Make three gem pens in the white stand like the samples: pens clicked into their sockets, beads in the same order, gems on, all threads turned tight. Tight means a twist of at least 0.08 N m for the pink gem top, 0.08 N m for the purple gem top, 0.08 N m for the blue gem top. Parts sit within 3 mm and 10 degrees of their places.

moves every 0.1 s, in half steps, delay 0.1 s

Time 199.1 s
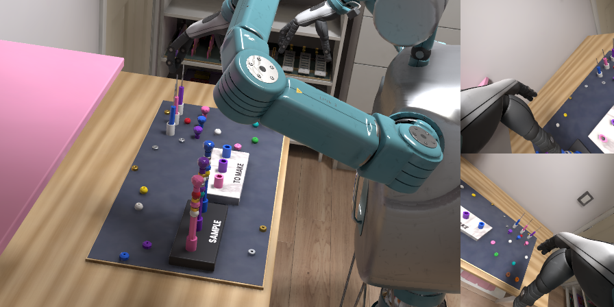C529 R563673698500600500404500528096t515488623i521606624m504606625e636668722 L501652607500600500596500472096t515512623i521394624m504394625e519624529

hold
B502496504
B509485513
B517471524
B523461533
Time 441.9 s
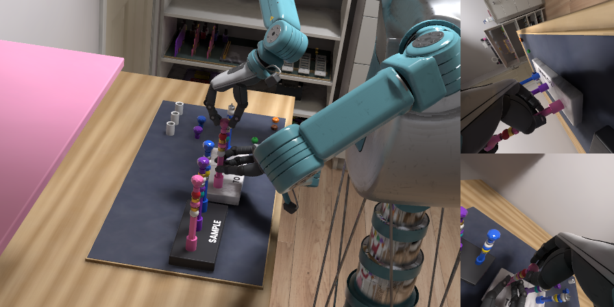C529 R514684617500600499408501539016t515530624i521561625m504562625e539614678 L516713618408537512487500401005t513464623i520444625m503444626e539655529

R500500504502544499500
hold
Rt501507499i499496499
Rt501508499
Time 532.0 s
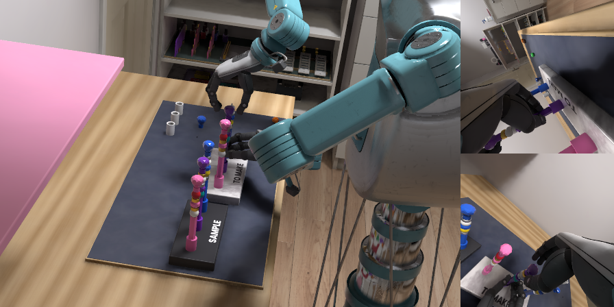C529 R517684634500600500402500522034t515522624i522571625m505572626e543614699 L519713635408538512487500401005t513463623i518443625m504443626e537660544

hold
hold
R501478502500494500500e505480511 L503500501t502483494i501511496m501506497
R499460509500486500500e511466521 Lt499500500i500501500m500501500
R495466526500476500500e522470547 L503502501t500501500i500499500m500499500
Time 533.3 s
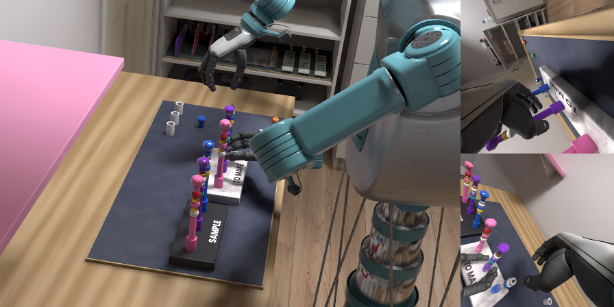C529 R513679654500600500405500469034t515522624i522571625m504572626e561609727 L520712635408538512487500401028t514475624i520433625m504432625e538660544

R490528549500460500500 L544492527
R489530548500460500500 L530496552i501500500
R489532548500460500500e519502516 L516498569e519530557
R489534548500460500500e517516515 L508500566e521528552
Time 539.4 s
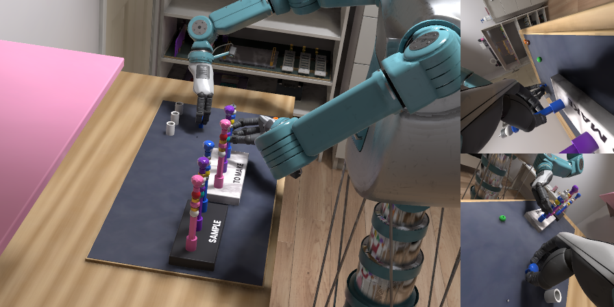C529 R504723697500600500505500400017t515529625i521562626m504561626e560641721 L521712652408538511488500401005t514462624i520442625m503443625e541666558

R499482498500496500500i500496499 L498498501
R500464496500488500500 L498496501
R505458485500478500500t500506499
R511460474500468500500 Lt504468484
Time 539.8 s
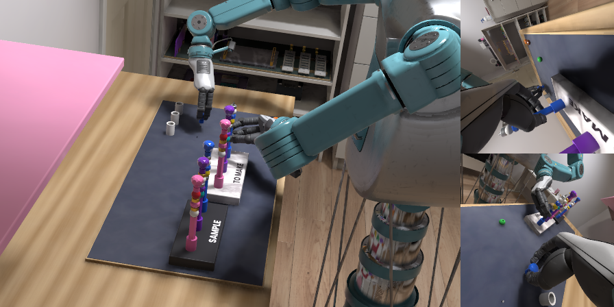C529 R504719696500600500510500401017t515529624i522562626m504561626e560639722 L521712652408538512488500401004t515462624i520442625m502443625e541665558

R512462467500462500500 L497504499
R513464462500462500500t501507499 L497510499
R512464461500462500500 L497516497
R513466462500462500500e481476484 L498520494e501502502
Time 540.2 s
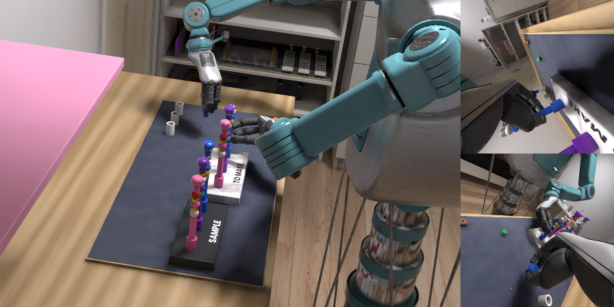C529 R507711689500600500536500407017t515529624i522562626m504561626e558635722 L521712652408537512487500401004t514462624i520442625m502443625e541666558

R513466462499462498500 L498522494
R513466462499462498500 L495524493
R513466462500462500500 Lt506467483
R513466462500460500500
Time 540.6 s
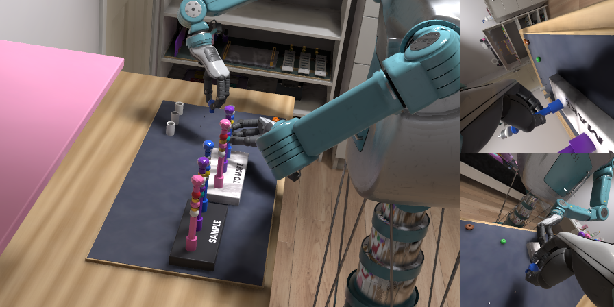C529 R510703681500600500561500421017t515529625i522562626m504561626e554631718 L521713652408536512487501401004t513462624i519442625m502443626e541666558

R511466463499462498500 L497514497
R510466461499462498500 L499508498
R511466463500462500500e481476475 L499508498
R513464462500462500500 L499508498
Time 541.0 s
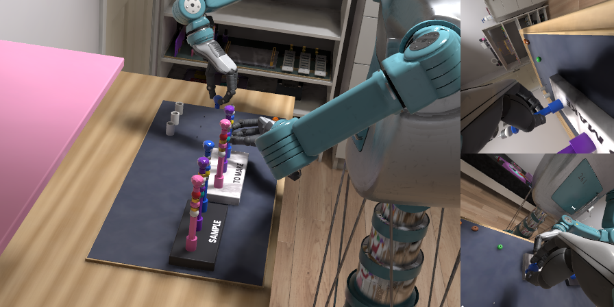C529 R512696673500600500581500441017t515529625i522562626m504561626e550628714 L521713652408537512488501401004t513462624i519442625m502443626e541666558

R514464462500462500500
R513464462499462498500
R513466462501462497500
R513468462502462499500
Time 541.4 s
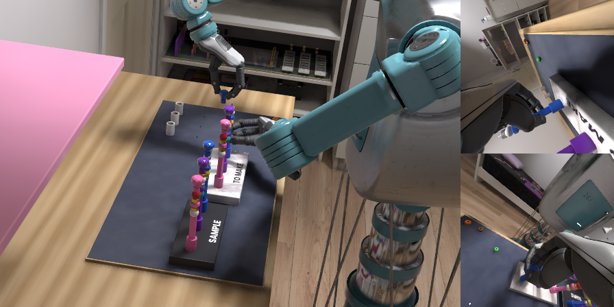C529 R515688665500600500594500466017t515529625i522562626m504561626e547623708 L521713652408537512488501401004t513462624i519442625m502443626e541666558

R513468462500462500500e484476466
R511468463500462500500
R512474465500462500500
R511480469499464498500
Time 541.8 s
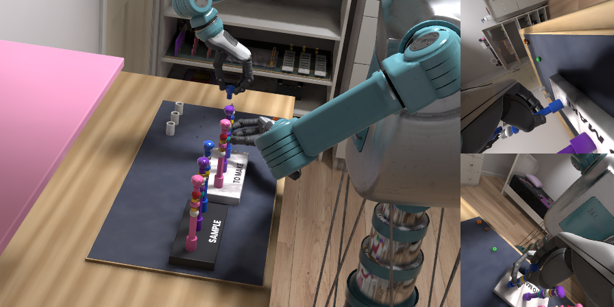C529 R518681657500600500600500493017t515529625i522562626m504561626e543619701 L521713652408537512488501401004t513462624i519442625m502443626e541666558

R508492477499470498500
R503504486500480500500
R502506495500490500500
hold
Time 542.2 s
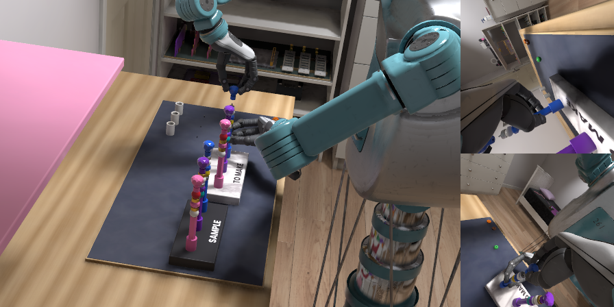C529 R520680652500600500599500512017t515529625i522562626m504561626e541618695 L521713652408537512488501401004t513462624i519442625m502443626e541666558

hold
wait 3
R496502502
hold
hold
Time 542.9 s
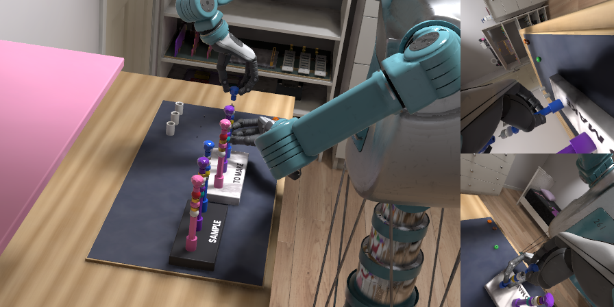C529 R520680652500600500599500513017t515529625i522562626m504561626e541618695 L521713652408537512488501401004t513462624i519442625m502443626e541666558

hold
R496506502
R494512502
R496514502
R498512501
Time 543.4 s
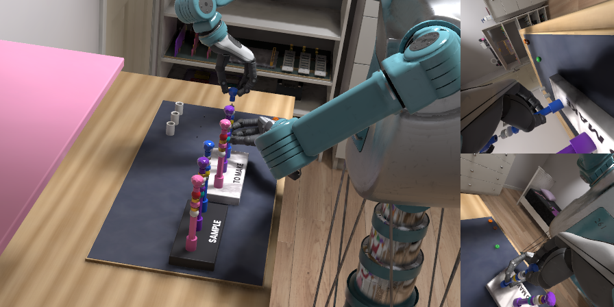C529 R519681653500600500599500513017t515529625i522562626m504561626e541619695 L521713652408537512488501401004t513462624i519442625m502443626e541666558

R498510501
R498510501
hold
hold
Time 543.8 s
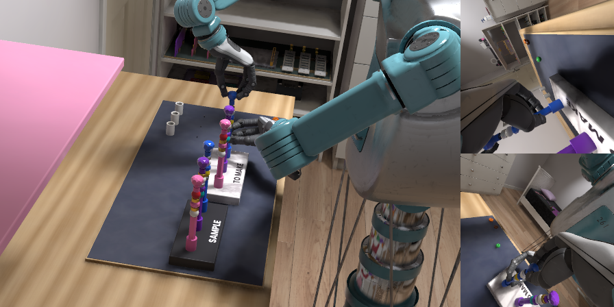C529 R519683653500600500599500513017t515530625i522562626m504562626e541620694 L521713652408537512488501401004t513462624i519442625m502443626e541666558

hold
R499502503501542502500t502507498i499494498m500496498e505498524
R501502502501584502500 Lt504467483
R498502501498604501500e529502575
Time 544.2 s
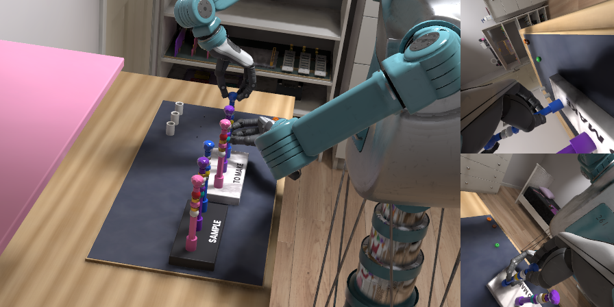C529 R519684652500600500600500502017t515530624i522562626m504562626e542620696 L521713652408537512487501401004t513462624i519442625m502443626e541666558

R498502501498606501500
R497502499500606500500
R497502499499606498500e546494580
R497500499497606499500
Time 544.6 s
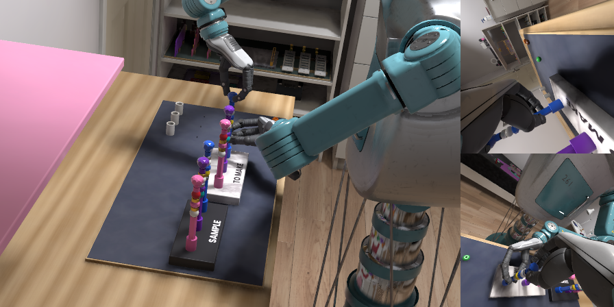C529 R519684652499600501575501434016t516530624i521562625m504562625e549621712 L521713652408537512488501401004t513462624i519442625m502443626e541665558

R496500500498606501500
R496502500498606501500e550470559
R495502498498602501500
R496500500498586501500t499507498m500498500e526444522
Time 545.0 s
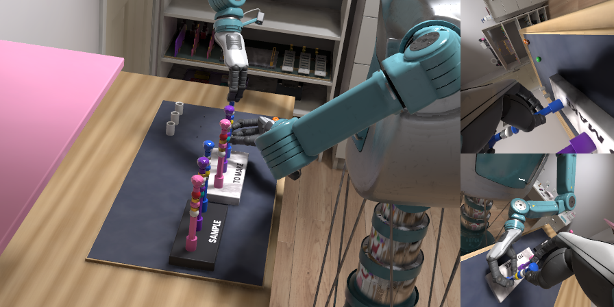C529 R519684652500600501509501400016t517530624i521562625m504561625e559616726 L521713652408537512488501401004t513462624i519442625m502443626e541666558

R496500500498568501500
R496500500498560501500
R496502500498558501500e508486503
R496502500500560500500
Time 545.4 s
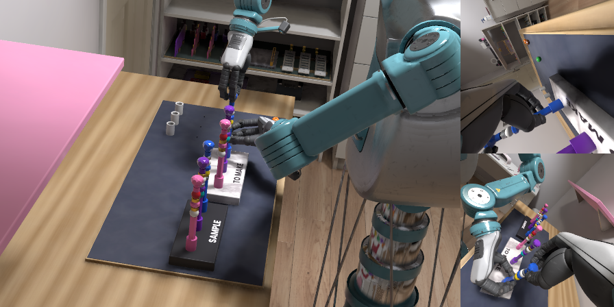C529 R519684652500600501457501410017t516529624i521562625m504561625e563605729 L521713652408537512488501401004t513462624i519442625m502443626e541666558

R494500500500564500500
R494500500501566502500
R494502500499580503500
R492500501499596503500e469538472
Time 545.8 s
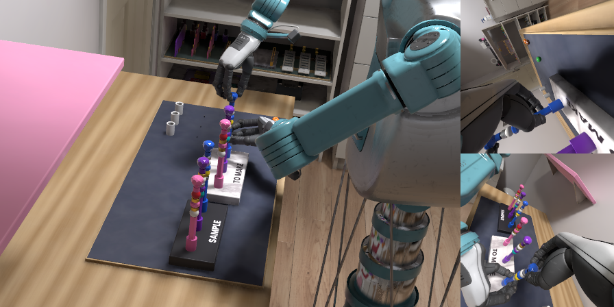C529 R519684652501600501422501437017t516529624i521561625m504560625e563610730 L521713652408537512488501401004t513462624i519442625m502443626e541665558

R493500503499604503500e452526451
R493500503501606502500e441524431
R493500503501606502500t499509498i500497499e440522423
R493500503501600502500e448524420
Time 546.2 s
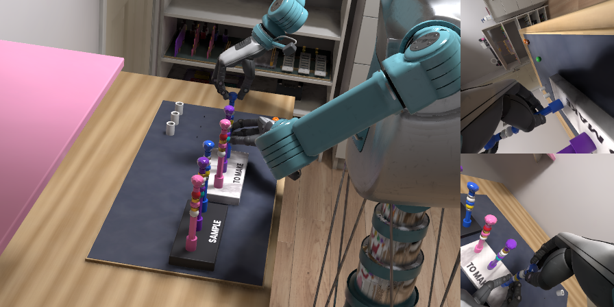C529 R519684652501600500400501504017t515528624i521560625m504560625e555616721 L521713652408537512488501401004t513462624i519442625m502443626e541666558

R494500502503568501500e466518445
R497500503t501510498
R497500503t502510498i500498500
hold
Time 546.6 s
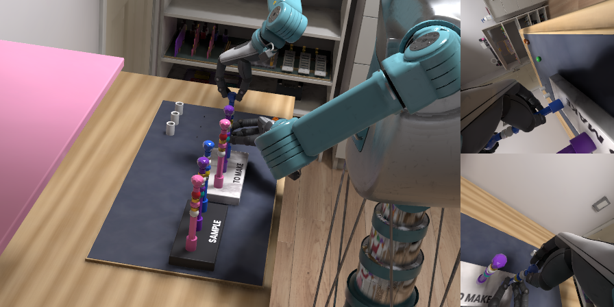C529 R518684652500600500414500550017t513528624i521560625m504560625e548620710 L521713652408537512488501401004t513462624i519442625m502443626e541666558

hold
R499500503t501506499i500499500m500499500
R503500501500490500500t500501500i500500499m500499500
R502502499500452500500t500499500i500501500m500501500
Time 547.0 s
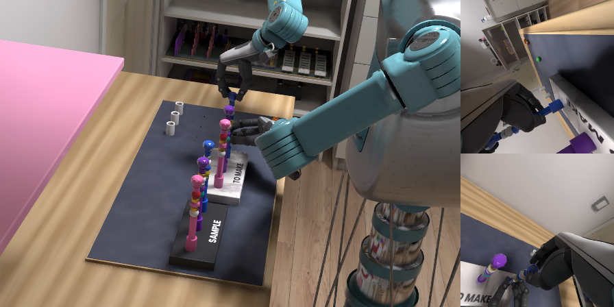C529 R519684652500600500413500550017t513528625i522560625m504561626e547620710 L521713652408537512488501401004t513462624i519442625m502443626e541666558

R500502500499412498500t500498500i500502500m500502500e543476569
R503500501499392498500t500498500i500502500m500503500
R503500501500386500500t500497500i500503500m500503500e564472577
R503500501500388500500t501495500i500507500m500508500
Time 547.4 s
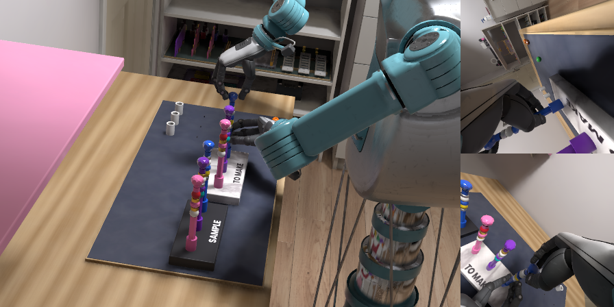C529 R519684652501600500400501490022t513525625i522562625m504563626e555616722 L521713652408537512488501401004t513462624i519442625m502443626e541666558

R503500501500392500500t501497500i500507500e541454537
R500500500497412499500t501499500
R497498499497434499500e501450493
R498500501497444499500
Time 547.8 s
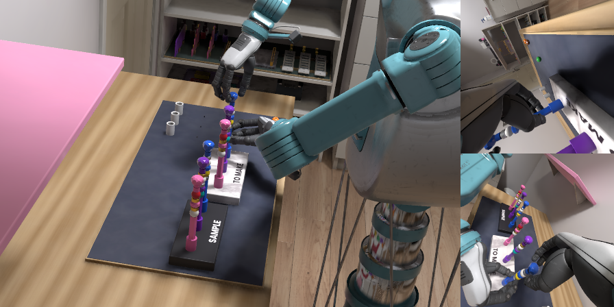C529 R520684652500600501430501428032t514522625i522569625m504570626e564608730 L521713652408537512488501401004t513462624i519442625m502443626e541666558

R498500501500448500500
R496500502501448502500i499501500e495514498
R498500501500442500500
R502500504500438500500
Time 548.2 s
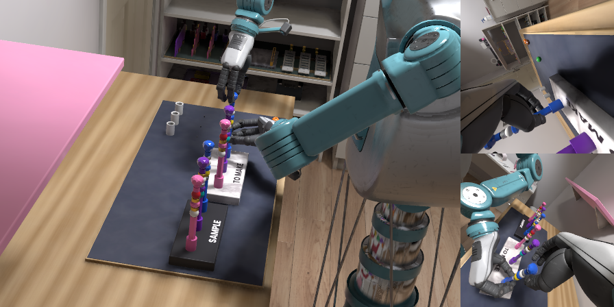C529 R519684652500600501462501407032t514523625i521570625m504570626e562603728 L521713652408537512488501401004t513462624i519442625m502443626e541666558

R501500502500436500500
R500502500500420500500
R500502500500400500500e454540452
R498500501500390500500
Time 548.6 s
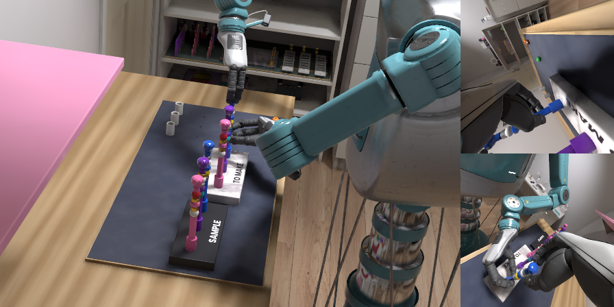C529 R520684652500600501515501401033t514523625i521570625m504570626e560614727 L521713652408537512488501401004t513462624i519442625m502443626e541666558

R498500501500388500500e441518420
R499502503500386500500
R499500503502386499500e452502409
R498500501503386501500
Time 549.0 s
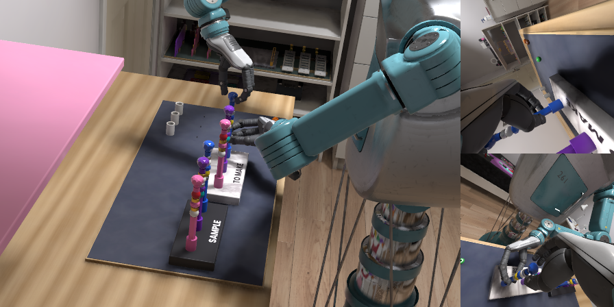C529 R520684652500600499582499443033t514523625i521570625m504570626e548619712 L521713652408537512488501401004t513462624i519442625m502443626e541666558

R496502502503386501500e466494412
R497502503503388501500
R494500502503392501500e483486438
R496500502503428501500
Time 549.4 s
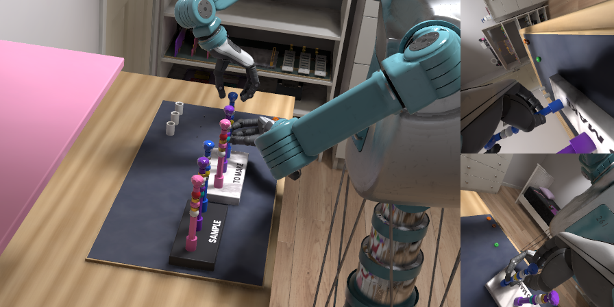C529 R519684652501600499598500521033t514523625i521570625m504570626e541619695 L521713652408537512488501401004t513462624i519442625m502443626e541666558

R498500501501470502500
hold
hold
hold
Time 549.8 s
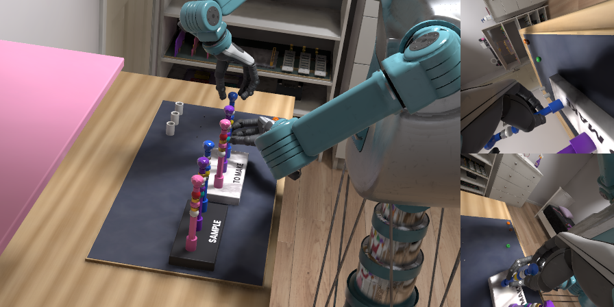C529 R519684652500600500591500542033t514523625i521570625m504570626e540617690 L521713652408537512488501401004t513462624i519442625m502443626e541666558

Rt501506499i500496500m500494499
hold
Rt501506500i500496500m500494500
Ri500496500m500495500 Lt503467483
Rt500503500i500496500m500495500
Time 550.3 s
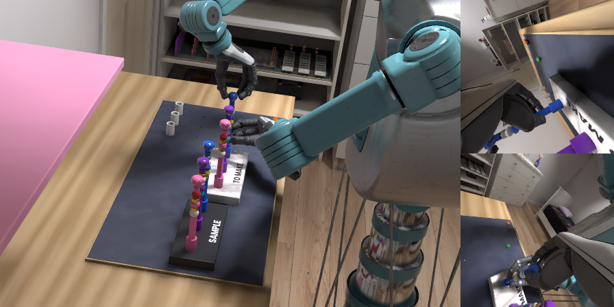C529 R519684652500600500591500542022t515528624i521566625m504564625e540617690 L521713652408537512488501401004t513462624i519442625m502443626e541666558

Rt500499500i500496500m500495500
Ri500496500m500499500
Ri500495500
Rt500502500i501500500m500498499
Rt500507499i500498499m500497499
hold
Ri500496499m500496499
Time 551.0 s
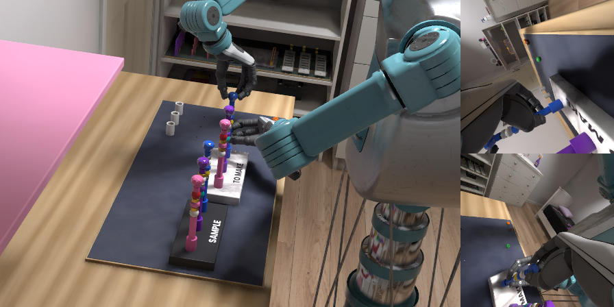C529 R519684652500600500591500542018t515529624i521562625m504561626e540617690 L521713652408537512488501401004t513462624i519442625m502443626e541666558

R498502501500522500500
R500502500500564500500e507506527
R500502500500598500500
R500502500500610500500t501507499i499496499e521508567
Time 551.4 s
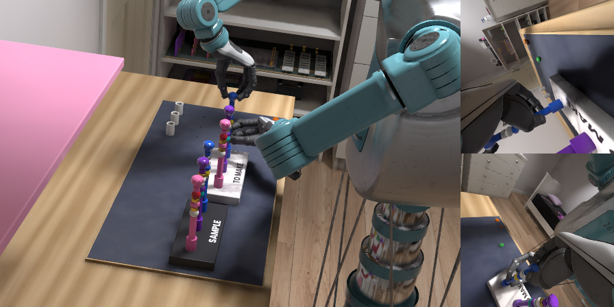C529 R519684652500600500599500513017t515529624i521562625m504561626e541618693 L521713652408537512488501401004t513462624i519442625m502443626e541666558

R500502500500612500500t501507498m501495498
R500502500500612500500t501508498i499495498e538500586
R500502500498612501500
R500502500498612501500e554490590
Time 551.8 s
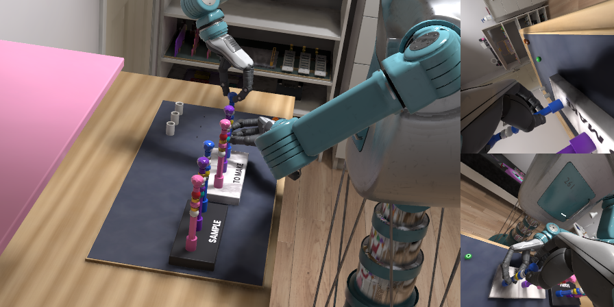C529 R520684652500600501578501437016t515529624i521562625m504561626e547619708 L521713652408537512488501401004t513462624i519442625m502443626e541666558

R498502501498612501500
R497502499498612501500e558472571
R497502499498602501500
R497500499498582501500e531452528 L499508498
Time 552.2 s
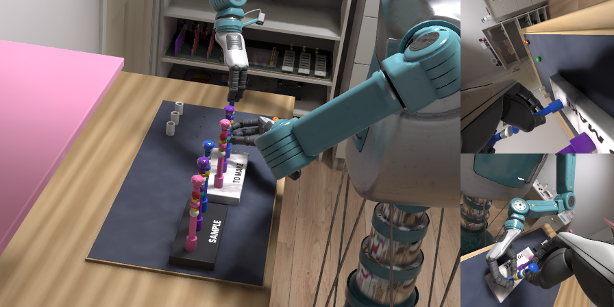C529 R520684652500600501508501400016t516529624i521562625m504560626e558616725 L521713652408537512488501401004t513462624i519442625m502443626e541666558

R498500501500564500500e517442510
R498502501500558500500
R498502501500556500500
R500502500499552498500e503472497
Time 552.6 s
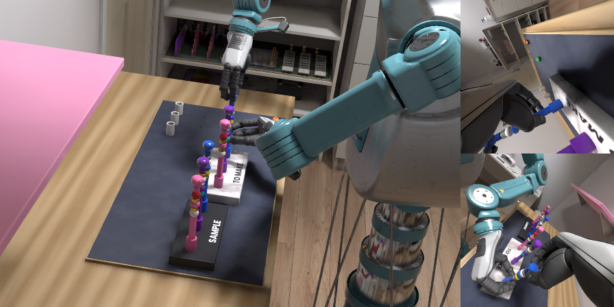C529 R519684652500600501461501408016t516529624i521562625m505560625e562604728 L521713652408537512488501401004t513462624i519442625m502443626e541666558

R499502498499550498500e508520514 Le503502501
R498502501498550501500t500506498i500496499
R498502501500554500500i500497500m500496499
R498502501500572500500
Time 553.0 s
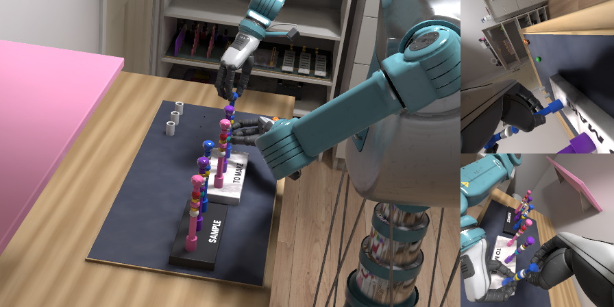C529 R520684652500600500431500428017t515529624i521561625m504560626e563605729 L521713652408537512488501401004t513462624i519442625m502443626e541666558

R496502500500592500500t501508498i500496499
R496500500499606503500
R496500500501612502500m500496498e440530434
R496500502500612500500e435520416
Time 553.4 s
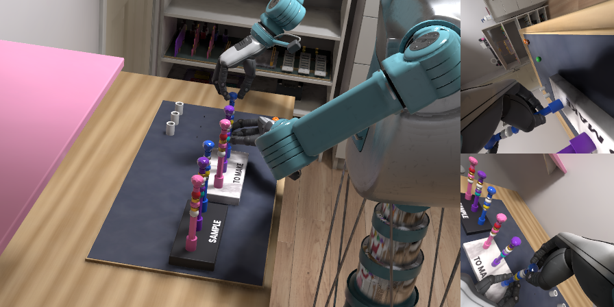C529 R519684652500600500401500487016t515529624i521561625m504560626e559614726 L521713652408537512488501401004t513462624i519442625m502443626e541666558

R496502502500610500500
R498500501500576500500
R500500500502534499500
hold
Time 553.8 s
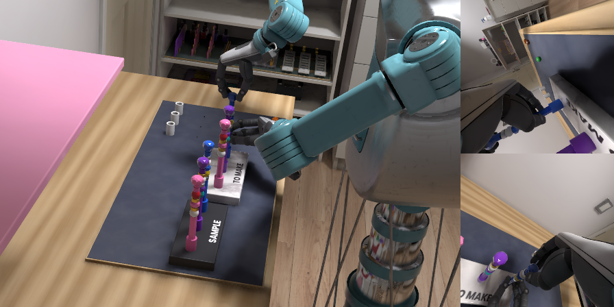C529 R519684652500600499412500548017t515529624i521561625m504560625e548619711 L521713652408537512488501401004t513462624i519442625m502443626e541666558

Rt501506499i500499500m500497499
hold
Rt501504499m500498499
R498500501500498500500t500501500i500499500m500499500
R498500501500480500500t500499500i500500499m500501500
R500502500500438500500t500499500i500501500m500502500e528478547
